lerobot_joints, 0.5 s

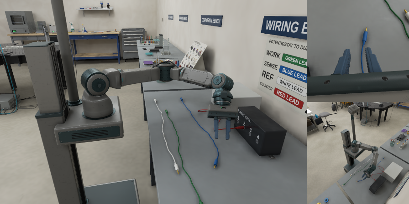R joints -19 90 -94 88 -119 -65 50, 540 -358 934, -24 -60 -76, -92 38 -1, 30. Torso joints 529. Base. Camera 140 -969 1375, 19 90 -40, 98 -21 -1
{"j1.pos": -18.9, "j2.pos": 90.0, "j3.pos": -93.6, "j4.pos": 87.7, "j5.pos": -119.1, "j6.pos": -64.9, "j7.pos": 49.6, "grip.pos": 27, "t1.pos": 529.1, "forward.pos": 0.0, "left.pos": 0.0, "turn_left.pos": 0.0}

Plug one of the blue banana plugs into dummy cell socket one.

{"j1.pos": -13.0, "j2.pos": 92.9, "j3.pos": -93.8, "j4.pos": 81.8, "j5.pos": -121.9, "j6.pos": -72.6, "j7.pos": 63.1, "grip.pos": 27, "t1.pos": 529.1, "forward.pos": 0.0, "left.pos": 0.0, "turn_left.pos": 0.0}
